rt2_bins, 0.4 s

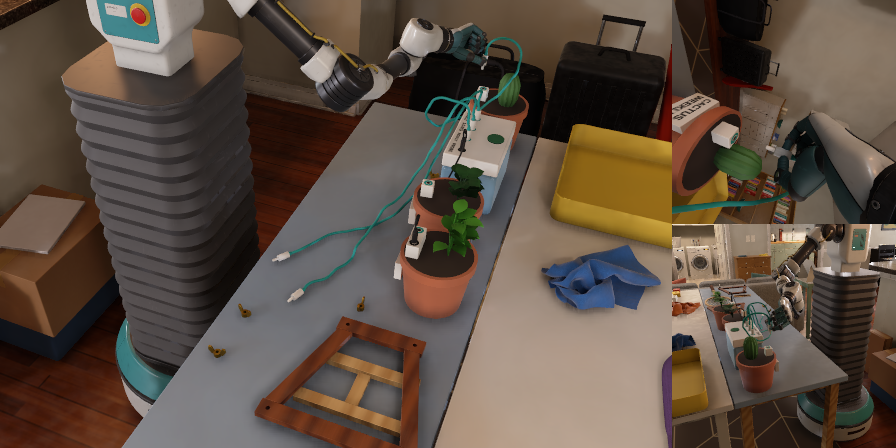R 445 -648 1036, 14 -92 -38, 99 15 0, 1, tips 17 35 106, 19 57 108, 7 45 62, -10 43 55, -22 42 51. Base. Camera -1251 -876 1844, 73 27 -63, 37 -93 2

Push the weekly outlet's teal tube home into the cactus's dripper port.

0 129 126 125 127 128 128 255 127 119 136 126 135 136 128 129 126 128 129 126 128 129 127 128 128 128
